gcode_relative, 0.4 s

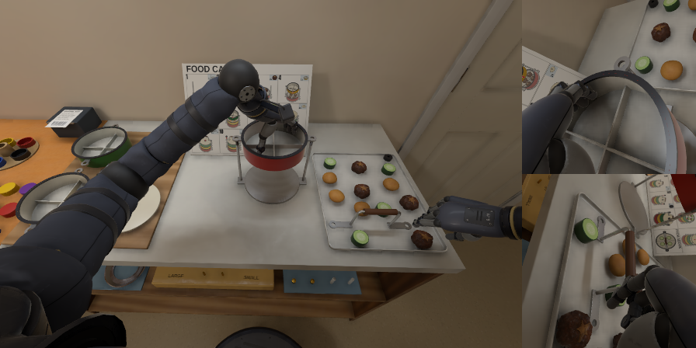R 455 -337 929, 33 -8 -94, 24 97 0, 37, tips 15 11 125, 15 82 126, 6 44 74, -10 40 67, -21 39 60. L 567 77 1023, -4 5 -100, -85 53 7, 96, tips 14 11 121, 21 -130 107, 4 -129 109, -13 -130 105, -31 -125 83. Base. Head 12 48. Camera 128 16 1402, 66 14 -74, 21 -98 0

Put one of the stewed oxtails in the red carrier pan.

T1 G91 G1 X0.0 Y0.0 Z0.0 A0.0 B0.0 C0.0 S37.0
T2 G91 G1 X0.0 Y0.6 Z-8.2
T2 M100 (middle) 1.1 -0.9 -0.3
